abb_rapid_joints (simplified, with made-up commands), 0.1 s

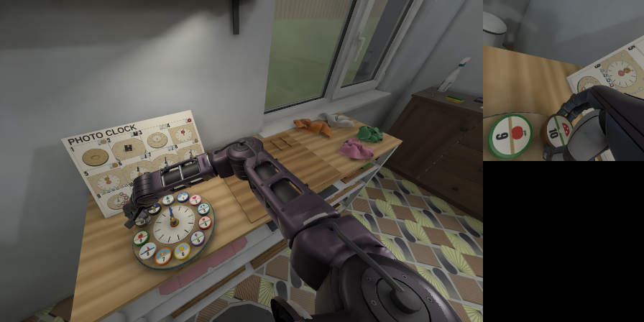R joints 83 13 -102 87 60 -47 47, 518 113 52, -5 2 -100, 74 67 -2, 38, tips 13 13 104, 20 64 105, 5 64 105, -9 35 47, -18 35 43. Torso joints 610. Base. Camera 124 -42 558, 64 -37 -67, -50 -87 0
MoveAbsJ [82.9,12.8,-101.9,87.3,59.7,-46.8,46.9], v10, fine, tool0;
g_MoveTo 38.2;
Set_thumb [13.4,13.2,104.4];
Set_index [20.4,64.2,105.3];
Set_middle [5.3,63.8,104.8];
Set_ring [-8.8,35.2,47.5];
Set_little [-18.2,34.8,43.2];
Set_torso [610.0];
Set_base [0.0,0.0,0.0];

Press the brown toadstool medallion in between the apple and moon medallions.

MoveAbsJ [81.2,12.8,-101.9,85.5,61.2,-44.9,44.8], v80, fine, tool0;
g_MoveTo 23.8;
Set_thumb [14.8,34.7,99.5];
Set_index [19.1,54.9,103.0];
Set_middle [5.2,53.4,102.1];
Set_ring [-8.5,34.9,47.6];
Set_little [-17.9,34.8,43.3];
Set_base [0.0,0.1,0.0];
